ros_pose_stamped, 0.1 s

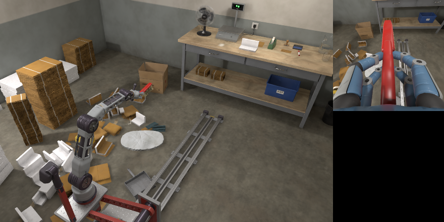R 274 -763 985, 7 -86 -51, -100 -7 -2, 15, tips 17 -16 146, 18 15 146, -18 4 145, -18 -5 146. Base. Camera -795 666 2169, 39 -69 -61, -87 -49 0
pose: {position: {x: 0.2740, y: -0.7634, z: 0.9847}, orientation: {x: 0.632, y: -0.597, z: 0.366, w: 0.331}}
gripper: {position: 0.0150}
thumb: {thumb_x: 0.0172, thumb_y: -0.0161, thumb_z: 0.1458}
index: {index_x: 0.0184, index_y: 0.0150, index_z: 0.1456}
middle: {middle_x: -0.0184, middle_y: 0.0038, middle_z: 0.1454}
ring: {ring_x: -0.0184, ring_y: -0.0053, ring_z: 0.1456}
base: {forward: 0.0000, left: 0.0000, turn_left: 0.000}

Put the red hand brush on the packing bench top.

pose: {position: {x: 0.2746, y: -0.7634, z: 0.9853}, orientation: {x: 0.631, y: -0.596, z: 0.369, w: 0.333}}
gripper: {position: 0.0000}
thumb: {thumb_x: 0.0178, thumb_y: 0.0130, thumb_z: 0.1306}
index: {index_x: 0.0244, index_y: -0.0270, index_z: 0.1176}
middle: {middle_x: -0.0184, middle_y: -0.0334, middle_z: 0.1153}
ring: {ring_x: -0.0184, ring_y: 0.0323, ring_z: 0.1163}
base: {forward: -0.0008, left: -0.0637, turn_left: 0.000}
